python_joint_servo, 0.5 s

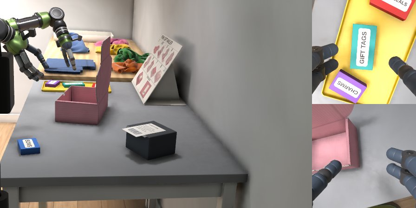R joints 13 -12 121 60 -82 74, 510 -172 988, 62 20 -76, 0 -97 -26, 59, tips 0 -39 146, 12 37 147, -12 38 147. L joints 39 -1 104 42 -95 79, 459 425 889, 25 15 -96, 46 -89 -1, 67, tips 0 42 145, 12 -42 146, -12 -42 147. Torso joints 696. Base. Camera 953 -1481 1284, -4 96 -28, 100 6 7
right.servo_j([0.221, -0.202, 2.104, 1.056, -1.430, 1.292])
right.gripper.move(0.059)
right.move_thumb(0.000, -0.039, 0.146)
right.move_index(0.012, 0.037, 0.147)
right.move_middle(-0.012, 0.038, 0.147)
left.servo_j([0.683, -0.021, 1.822, 0.732, -1.652, 1.371])
left.gripper.move(0.067)
left.move_thumb(0.000, 0.042, 0.145)
left.move_index(0.012, -0.042, 0.146)
left.move_middle(-0.012, -0.042, 0.147)
torso.move(0.696)
base.move(0.000, 0.000, 0.000)

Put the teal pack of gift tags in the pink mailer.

right.servo_j([0.220, -0.200, 2.102, 1.055, -1.428, 1.292])
right.gripper.move(0.060)
right.move_index(0.012, 0.038, 0.147)
left.servo_j([0.672, 0.062, 1.654, 0.712, -1.703, 1.424])
left.gripper.move(0.068)
left.move_thumb(0.000, 0.043, 0.145)
left.move_middle(-0.012, -0.042, 0.146)
